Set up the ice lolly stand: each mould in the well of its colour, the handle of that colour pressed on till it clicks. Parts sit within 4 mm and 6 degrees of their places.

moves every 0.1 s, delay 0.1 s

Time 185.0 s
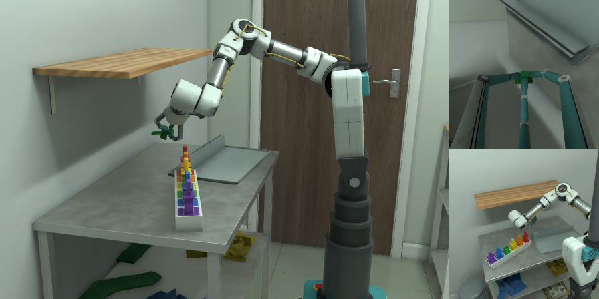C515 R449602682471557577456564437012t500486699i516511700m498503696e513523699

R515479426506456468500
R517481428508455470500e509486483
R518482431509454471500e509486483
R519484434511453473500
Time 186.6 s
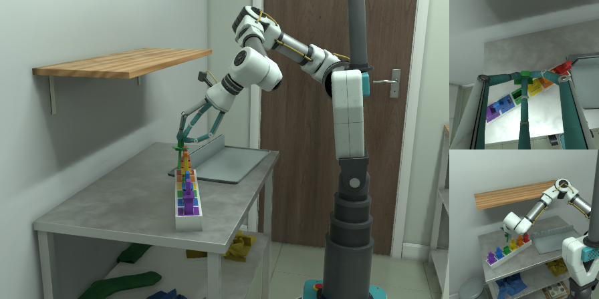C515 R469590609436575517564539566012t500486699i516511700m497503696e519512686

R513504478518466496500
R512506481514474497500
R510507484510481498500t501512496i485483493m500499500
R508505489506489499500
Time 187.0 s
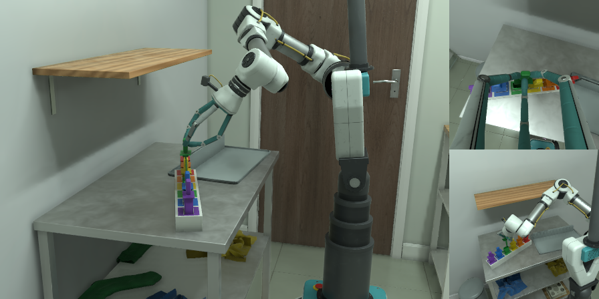C515 R473592602435576509537521590012t500486699i516511700m497503696e520512684

hold
hold
R501500499
hold
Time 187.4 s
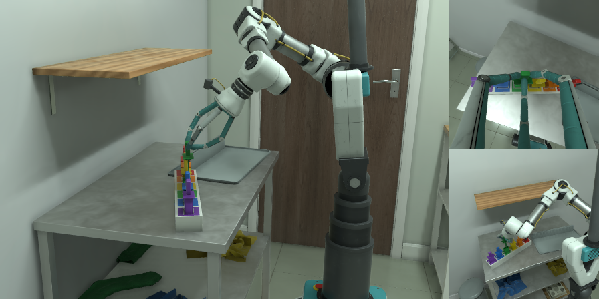C515 R474593600435576507531518593012t500486699i516511700m497503696e520512683

hold
hold
hold
R501499500
R500499501
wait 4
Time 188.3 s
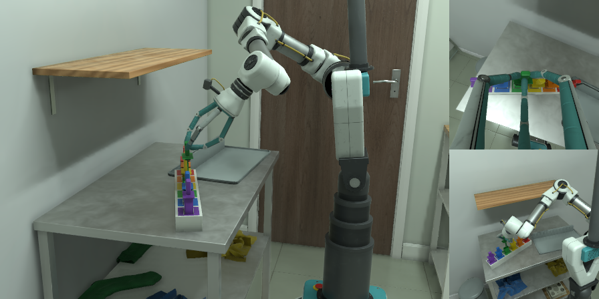C515 R474593600435576507531518593012t500486699i516511700m497503696e520512683

R501505499500501502500
R500511498499503504500
R500518498499503504500
R500522498
R500524500
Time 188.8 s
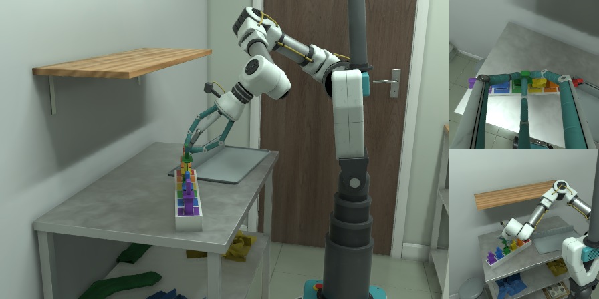C515 R474596600433574508532519593012t500486699i516511700m497503696e520513681

R501525500
R501523500e497509495
R502521500
R501517500
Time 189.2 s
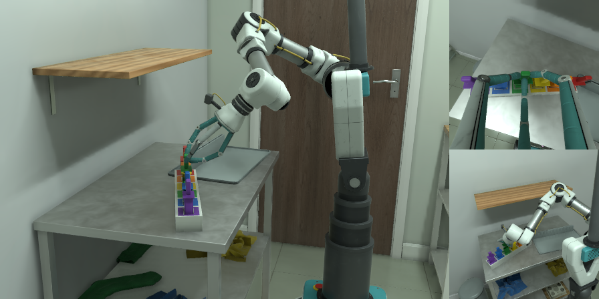C515 R473604600433574508533520592012t500486699i516511700m497503696e518517679

R501514500
R501511500
R501510500
R501509500
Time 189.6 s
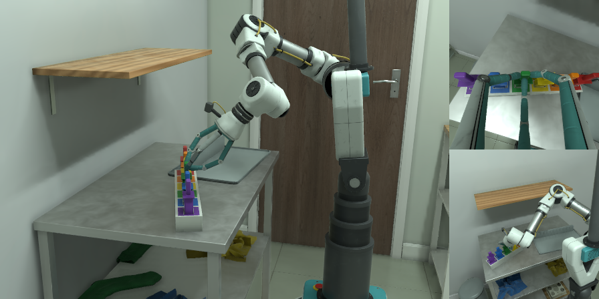C515 R473609600433573508533520592012t500486699i516511700m497503696e518519678

R501510499
R502512499
R501514499
R502516500500500499500t501513496i483485493m502498499
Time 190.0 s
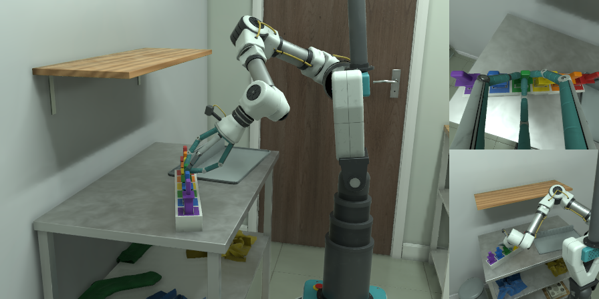C515 R473611600432573508533520592012t500485699i517510700m497502696e517520677

R502518500t501513496i482487493m505497497e493517500
R502518500e491521502
R503518500t500513496i481490494m503498499e490523503
R503519499m498500502e492519502
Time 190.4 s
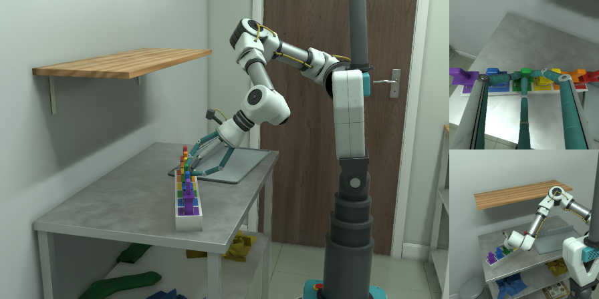C515 R474614600432573508533521592011t500486699i518509700m501500693e516523677

R503517499e495515499
R503516500t500513496m501499500
hold
R501515500
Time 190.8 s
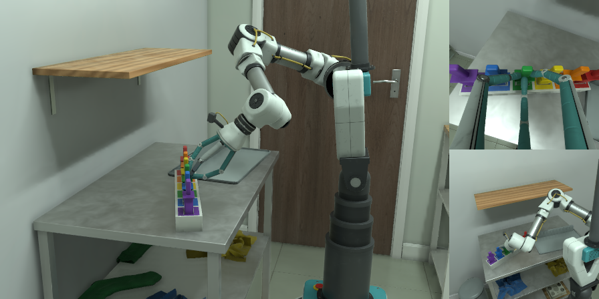C515 R474616600431572508533522592011t500486698i517511700m501500694e515527678

hold
hold
R501507500t500506499i491494498m501499500
R501500500t500499500i500500501m500500501
R501497500i501500500m499501500
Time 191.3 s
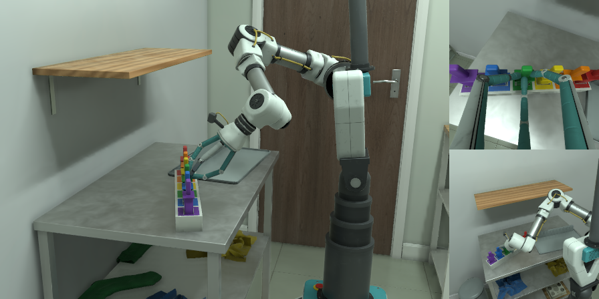C515 R474616600431572507533522592011t500486698i517511700m501500694e515527678

R501497499t500499500i501501499m498501500
R502496499t500498500i502501499m497502500
R502496499t500497500i502501500m497502500
R501495499t500494501i504501500m488507503
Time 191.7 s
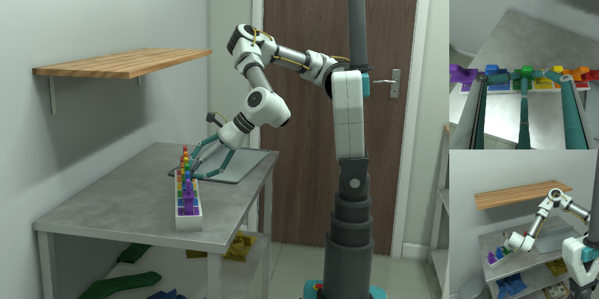C515 R474615600433573508533520592014t500484698i519512700m500501694e515526678

R502493499t500496501i502501500m486508504
R505486499t500497501i500499500m486507504
R511479499t500497500i499499500m484508504
R518468499t500492500i504502500m480510503
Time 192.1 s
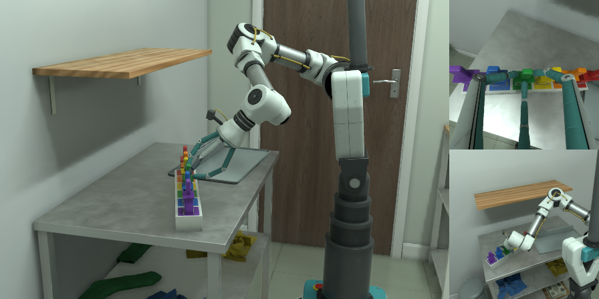C515 R475613600433573508533520592028t500478699i522513700m488507697e515525678

R524458498t500488500i508505500m487508501
R530451498t500491500m494504500
R534449497500500499500
R533452496
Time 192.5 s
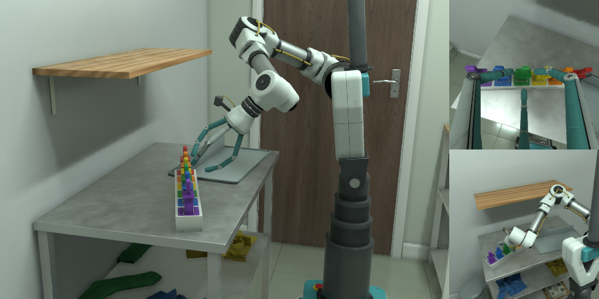C515 R481602599433574508533520592055t500466699i529517700m470518700e517519680

R530458495
R525466496500500500500
R519474497
R512483498
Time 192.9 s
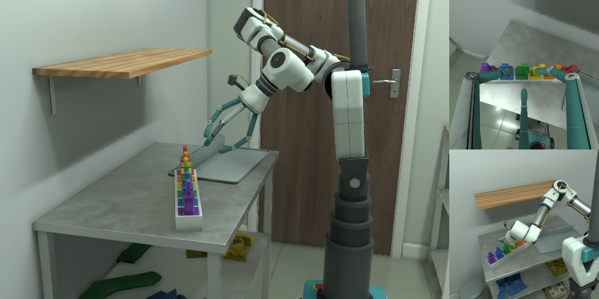C515 R490589598433574508533520592056t500466699i530517700m470517700e521512680

hold
hold
hold
hold
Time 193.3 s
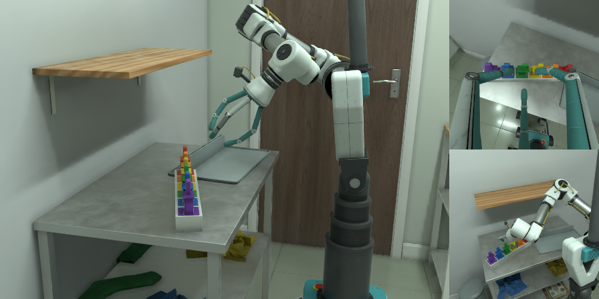C515 R493585598433574508533520592056t500466699i530517700m470517700e522511679

hold
hold
hold
hold
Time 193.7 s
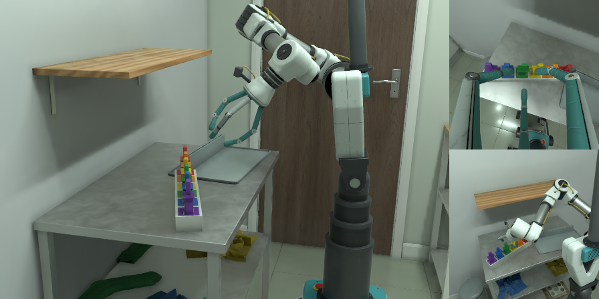C515 R493584597433574508533520592056t500466699i530517700m470517700e522510679

hold
hold
hold
hold
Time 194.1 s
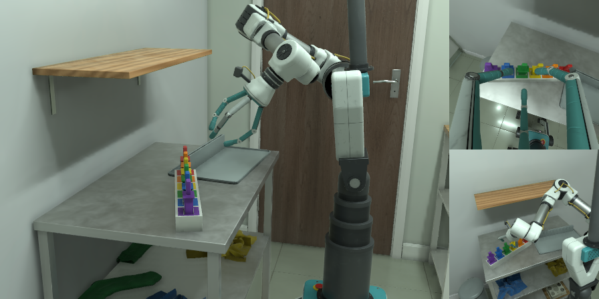C515 R493584597433574508533520592056t500466699i530517700m470517700e522510679

done
